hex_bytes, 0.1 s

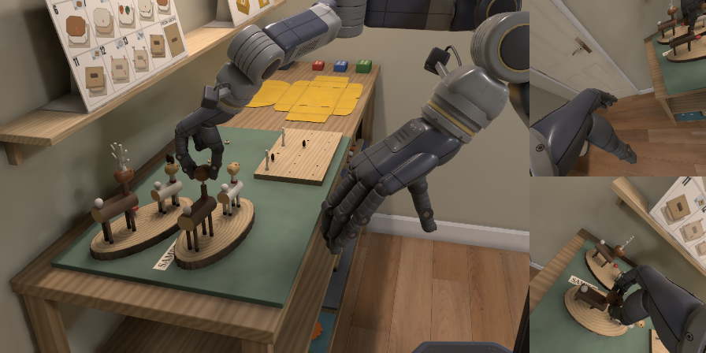R -123 403 820, 3 100 -1, -91 3 41, 20, tips 15 27 124, 23 63 125, 6 62 125, -10 42 56, -22 41 51. L 123 332 512, 0 100 0, 99 0 12, 96, tips 15 12 123, 21 -106 124, 4 -106 125, -13 -107 122, -28 -104 102. Base. Camera 565, -2 45 89, 100 3 0

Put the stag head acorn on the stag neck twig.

7FB80B814800800800F0C800800800800800800800800800800800800800800800800800800800800800000800800800800800800800800800800800800800800800800800800
